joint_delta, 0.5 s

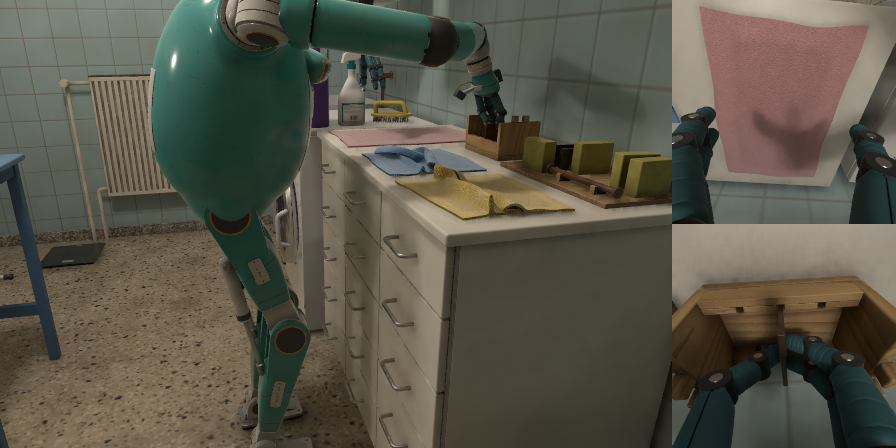R joints 82 30 -62 69 59 -79 -34, 635 -68 939, 40 1 -92, 3 100 2, 1, tips 0 -10 145, 12 8 146, -12 8 146. L joints 72 80 -49 122 92 -93 -31, 400 272 1030, 14 0 -99, 0 100 0, 126, tips 0 75 145, 12 -74 147, -12 -74 147. Torso joints 487. Base. Camera -105 -1234 1133, 23 91 -34, 97 -25 -1

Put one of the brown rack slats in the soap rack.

R491495496496492510501499t500512495i500492496m500490496 B500500500
